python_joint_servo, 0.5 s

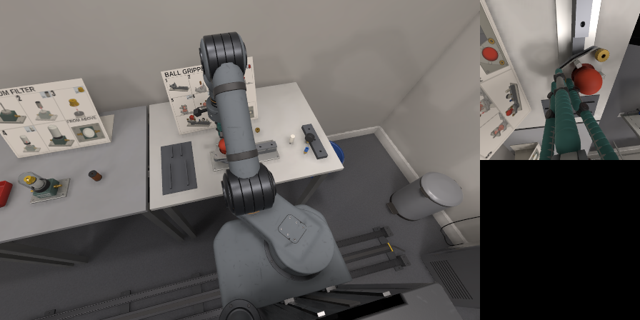R joints -36 35 46 99 -11 41 41, 583 93 109, 0 0 -100, -77 -63 0, 23. Torso joints 824. Camera 6 153 843, 51 -12 -85, -23 -97 0
arm.servo_j([-0.620, 0.614, 0.808, 1.723, -0.186, 0.708, 0.711])
arm.gripper.move(0.023)
torso.move(0.824)

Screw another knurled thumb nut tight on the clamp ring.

arm.servo_j([-0.747, 0.779, 0.842, 1.642, -0.201, 0.765, 1.790])
arm.gripper.move(0.014)
